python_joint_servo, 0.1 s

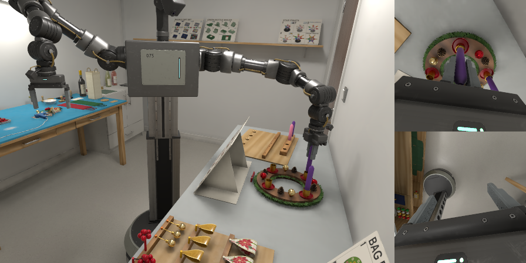R joints -13 128 5 133 -56 20 146, 344 -452 375, 0 0 -100, 0 -100 0, 110. L joints 79 69 -98 63 -72 4 -4, 448 665 151, 0 0 -100, 100 2 0, 20. Torso joints 896. Base. Camera 1397 -43 645, -92 16 -35, 16 99 3
right.servo_j([-0.222, 2.241, 0.095, 2.322, -0.982, 0.350, 2.540])
right.gripper.move(0.110)
left.servo_j([1.375, 1.203, -1.703, 1.098, -1.255, 0.076, -0.071])
left.gripper.move(0.020)
torso.move(0.896)
base.move(0.000, 0.000, 0.000)

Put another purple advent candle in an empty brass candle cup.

right.servo_j([-0.221, 2.240, 0.094, 2.322, -0.982, 0.350, 2.539])
left.servo_j([1.348, 1.196, -1.703, 1.090, -1.226, 0.079, -0.069])
left.gripper.move(0.000)
